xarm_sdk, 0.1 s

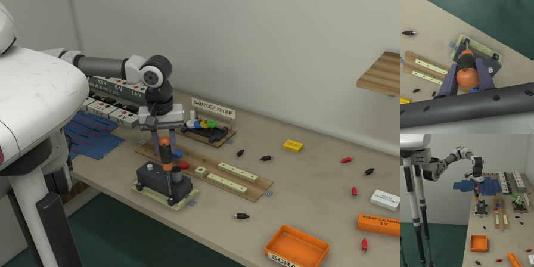R 575 -74 201, -1 0 -100, -54 84 0, 31. Camera -229 -677 892, 72 44 -55, 49 -87 -6
arm.set_servo_cartesian([574.8, -74.4, 201.4, 179.7, -0.5, -147.6])
arm.set_gripper_position(240)

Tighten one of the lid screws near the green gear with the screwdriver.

arm.set_servo_cartesian([575.9, -76.2, 197.4, 180.2, -0.6, -177.6])
arm.set_gripper_position(173)
